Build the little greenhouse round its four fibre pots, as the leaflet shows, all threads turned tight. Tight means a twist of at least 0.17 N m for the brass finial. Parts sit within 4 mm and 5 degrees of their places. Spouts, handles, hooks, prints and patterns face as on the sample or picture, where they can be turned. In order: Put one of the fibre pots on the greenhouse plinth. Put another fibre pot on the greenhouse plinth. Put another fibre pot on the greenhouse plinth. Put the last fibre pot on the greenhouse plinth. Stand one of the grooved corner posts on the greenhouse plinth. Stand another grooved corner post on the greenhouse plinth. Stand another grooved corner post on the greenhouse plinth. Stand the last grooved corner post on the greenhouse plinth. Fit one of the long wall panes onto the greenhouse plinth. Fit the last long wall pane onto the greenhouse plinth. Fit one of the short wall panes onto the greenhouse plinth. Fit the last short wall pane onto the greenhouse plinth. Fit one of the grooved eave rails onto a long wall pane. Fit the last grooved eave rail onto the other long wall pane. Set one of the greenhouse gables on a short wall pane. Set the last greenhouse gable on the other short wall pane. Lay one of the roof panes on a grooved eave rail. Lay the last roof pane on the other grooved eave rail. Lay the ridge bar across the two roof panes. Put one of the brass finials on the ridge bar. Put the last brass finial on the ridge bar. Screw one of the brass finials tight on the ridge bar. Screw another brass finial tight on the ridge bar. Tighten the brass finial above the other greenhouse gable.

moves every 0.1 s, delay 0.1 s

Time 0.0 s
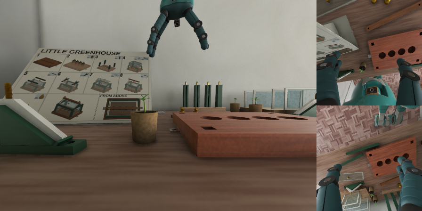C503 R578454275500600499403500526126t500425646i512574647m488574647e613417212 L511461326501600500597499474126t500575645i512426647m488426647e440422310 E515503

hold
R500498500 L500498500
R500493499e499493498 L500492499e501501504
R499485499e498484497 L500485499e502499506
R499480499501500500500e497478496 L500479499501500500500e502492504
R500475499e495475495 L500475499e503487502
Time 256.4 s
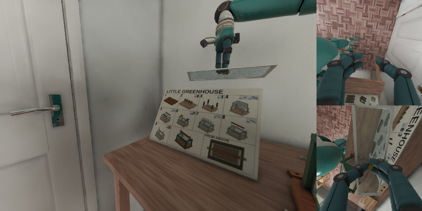C508 R556480347490595470531532590002t500489645i512507646m488510647e606446307 L417481228501600500420500560028t500523646i512478646m488478647e394438158 E462508

B495499471
Ri500499500m500494498 B493499459
Rt500503499m500495498 B492499449
B490500440
B489500434
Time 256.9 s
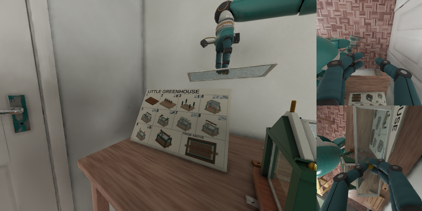C508 R557480347489595470531532590002t500489645i512507646m488510647e605446307 L417481228501600500420500560028t500523646i512478646m488478647e394438158 E462508

B488499429
B488499425
B488499423
B488499425
B488499427
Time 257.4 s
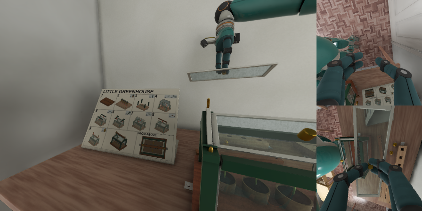C508 R557480347489595470531532590002t500489645i512507646m488510647e602446310 L417481228501600500420500560028t500523646i512478646m488478647e394438155 E462508

B489499432
B490500439
B491500447
B493499456
B495499468
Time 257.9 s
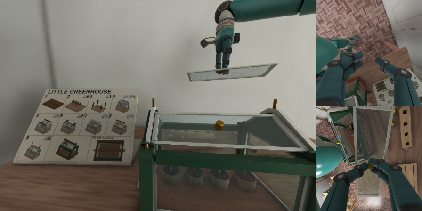C508 R556480347489595470531532590002t500489645i512507646m488510647e603446309 L417481228501600500420500560028t500523646i512478646m488478647e394438157 E462508

B497500480
B499500491
hold
hold
hold
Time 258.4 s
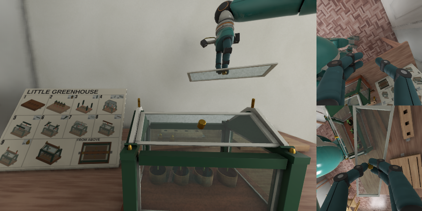C508 R556480347490595470531532590002t500489645i512507646m488510647e606446307 L417481228501600500420500560028t500523646i512478646m488478647e394438158 E462508

hold
hold
hold
R498501493499499500500
R495503485498498501500
R490505474496496501500
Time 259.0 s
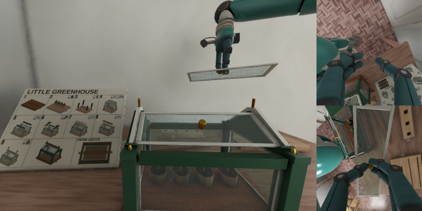C508 R556481345490594469530533590002t500489645i512507646m488510647e607447306 L417481228501600500420500560028t500523646i512478646m488478647e394438158 E462508

R483507465493493502500
R473510462491491502500
R464512464490490502500t500505498m500494498
R455513474489490502500t500506498
R449513485489490502500m500493497
